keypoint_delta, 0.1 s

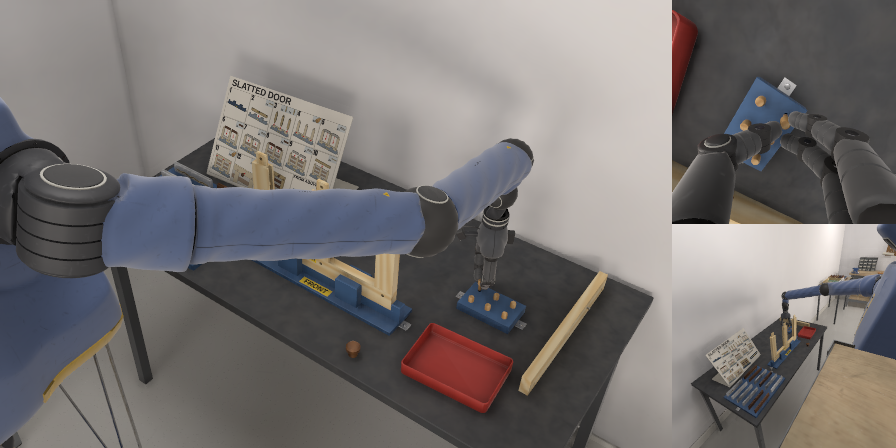R 368 1279 1331, 0 100 0, 12 0 99, 2, tips 0 -14 176, 15 15 178, -15 6 176. Base. Camera 1331, 0 64 77, 100 0 0

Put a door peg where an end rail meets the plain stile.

R491473490504501511503500501t500503499i500495498m500500500 B500500500
